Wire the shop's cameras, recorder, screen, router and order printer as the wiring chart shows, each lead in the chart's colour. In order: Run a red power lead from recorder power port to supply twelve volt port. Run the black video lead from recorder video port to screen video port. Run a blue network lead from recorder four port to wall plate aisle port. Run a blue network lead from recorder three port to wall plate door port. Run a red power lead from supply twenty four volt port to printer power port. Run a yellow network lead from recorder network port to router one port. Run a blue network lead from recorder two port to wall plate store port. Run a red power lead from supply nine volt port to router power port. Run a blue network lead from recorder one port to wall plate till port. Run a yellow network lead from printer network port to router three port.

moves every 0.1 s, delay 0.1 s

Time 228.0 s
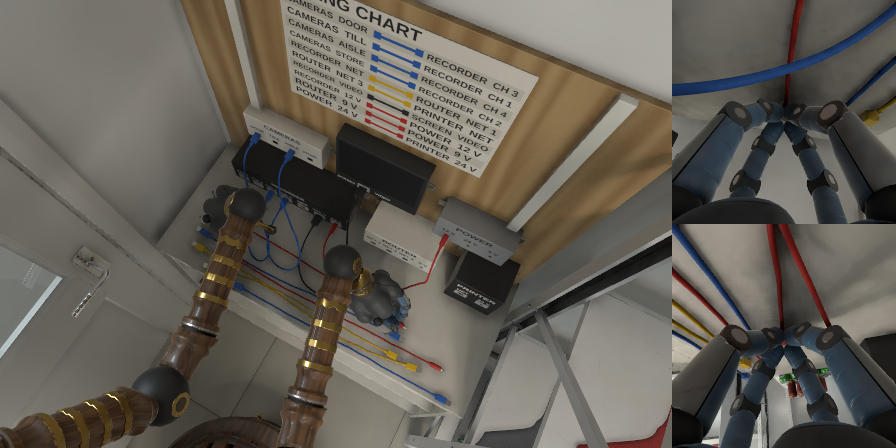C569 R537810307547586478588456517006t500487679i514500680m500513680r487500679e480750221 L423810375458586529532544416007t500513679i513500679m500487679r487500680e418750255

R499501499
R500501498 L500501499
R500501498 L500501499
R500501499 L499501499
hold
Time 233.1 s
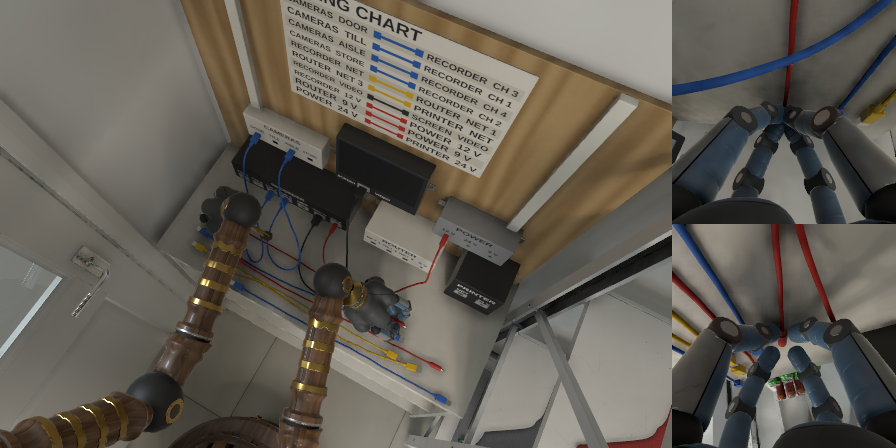C569 R537811307554584491584448518020t500480679i520500679m500520679r480500679e479756210 L422810375461586533522544413000t500508679i510501680m500490680r489499680e415752253

hold
Rt500502500i497500500m500498500r502500500
Rt500504500i495500500m500495500r505500500
Rt500505500i495500500
Rt500505500i494500500m500495500r505500500
Rt500505500i494500500m500495500r505500500
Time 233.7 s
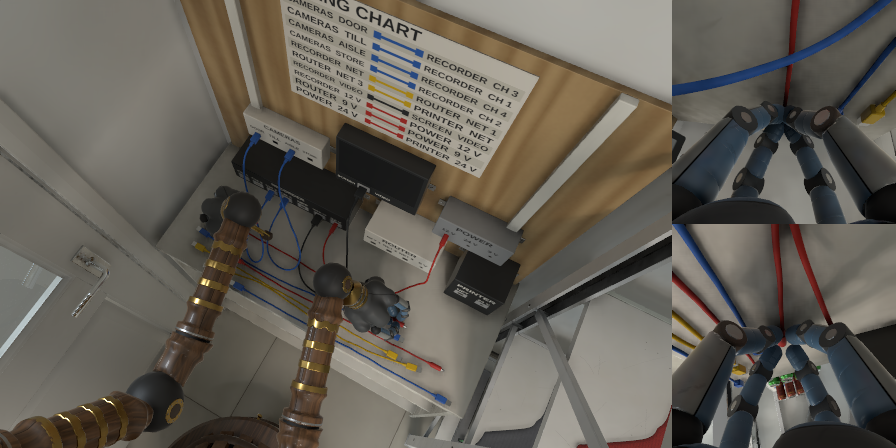C569 R537811307554584491584448518012t500485679i515500679m500516679r484500679e479756210 L422810375461586533523544413000t500508679i510501680m500490680r489499680e415752253

Rt500505500i494500499m500495500r505500500
Rt500505500i493500499m500494500r506500500
Rt500506499i492500500m500494499r506500499
Rt500503499i496500498m500496498r504500498
Rt500506497i491500495m500491496r509500496
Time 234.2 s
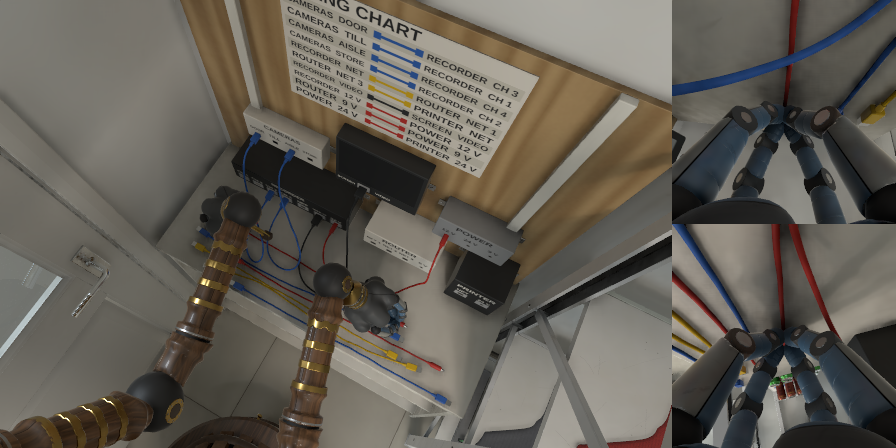C569 R537811307554584491584448518003t500490680i510500682m500512681r488500681e479756210 L422810375461586533523544413000t500508679i510501680m500490680r489499680e415752253

Rt500514492i479501486m500478487r521500487
Rt500521487i470501479m500470480r530500480
Rm500470479r530500479
Rt500521487i470500478m500470479r530500479
Rt500521486i469500477m500469478r531500478
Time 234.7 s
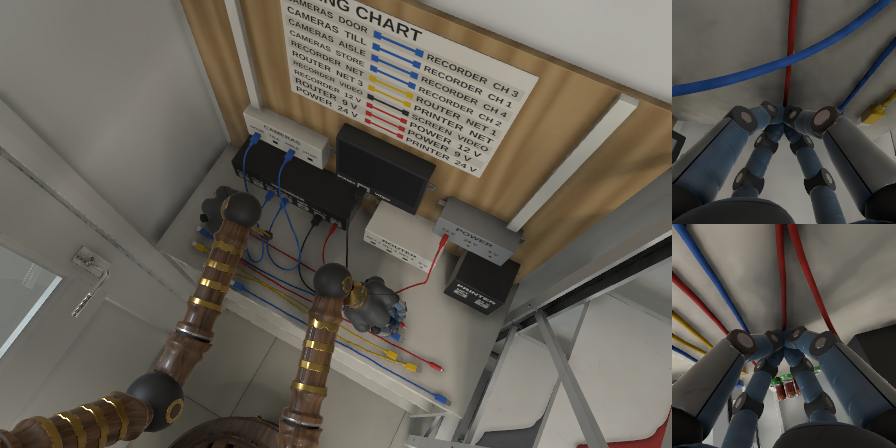C569 R537811307554584491584448518000t500491679i509500680m500510680r490500680e479756210 L423810375461586533523544413000t500508679i510501680m500490680r490499680e415752253

Ri468500476m500468477r532499477
Rt500522485i467500476m500467476
Rt500523485i466500475r533499476
Rt500523484i466500474m500466475r534500475
Rt500524484i465500473m500465474r535499474
Rt500525483i464500472m500464473r536499473
R500498499t500525482i463500471m500463471r536499472 L500499499
Rt500526482i462500470m500462471r537499471
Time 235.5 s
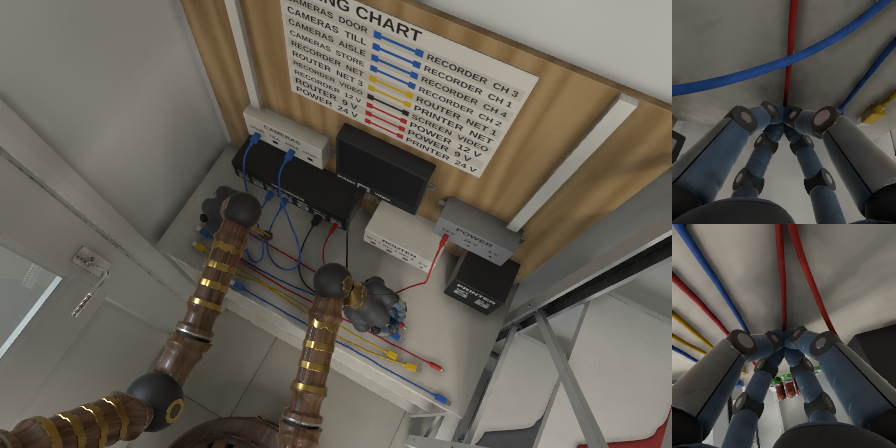C569 R537811307554584491584448518000t500491679i509500680m500510680r490501680e479756210 L423810375461586533523544413000t500508679i510501680m500490680r490499680e415752253

R500498499t500526481i462500469m500462470r538499470
Rt500527481i461500469m500461469 L500499498
R500498499t500527480i460500467m500460468r539500468 L501499498
Rt500528480r540499468 L501498499
R499497499t500528479i459500466m500459466r541499467 L500497499
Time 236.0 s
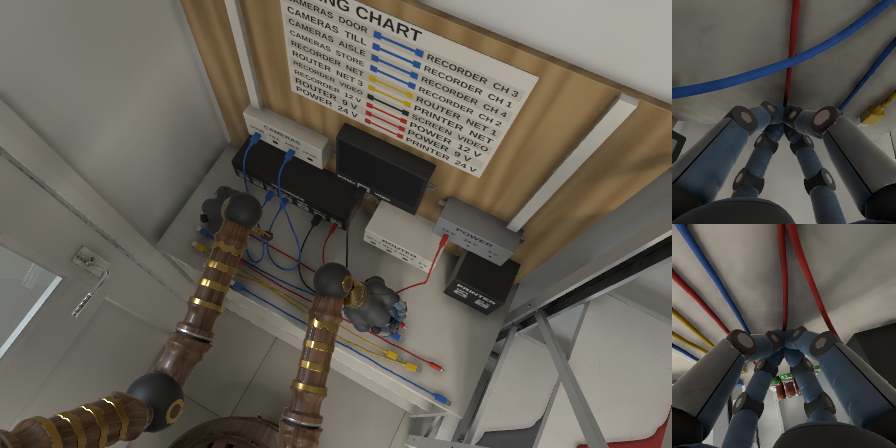C569 R537810307554584491584448518000t500492679i509500680m500510680r490501679e479755211 L423810375461586533523544413000t500508679i510501680m500490680r489499680e415752253

R498494499t500529479i458500465r541499466 L500495498
R498491499t500529478i458500464m500458465r542499465 L501493498e506497501
R498489500t500530478i457500463m500457464r542499464 L501490498
R499488500t500530477i456500462m500456463r543499463 L501489498
R499488500t500531476i456500461m500456462r544499462 L501489499
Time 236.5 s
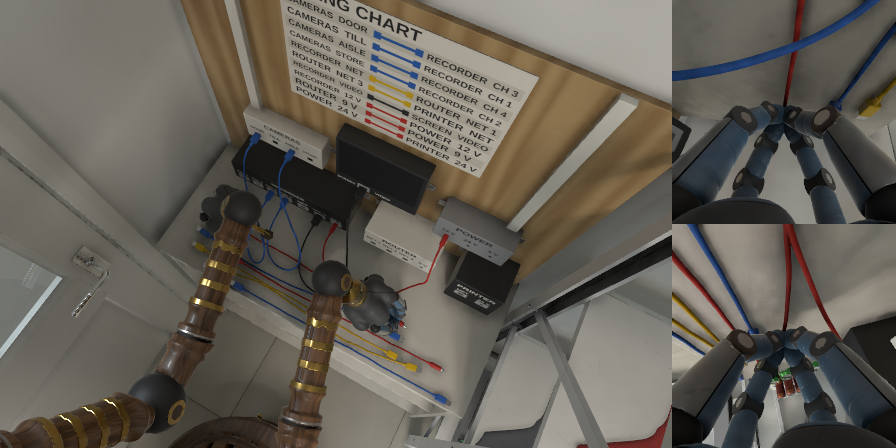C569 R536806307554584491584448518000t500492679i509500680m500510680r490501679e478755211 L423806374461586533523544413000t500508679i510501680m500490680r489499680e416752252

R499490499i455500460m500455461 L501490499
R499494499 L500494498
hold
R500499499 L500499499
hold
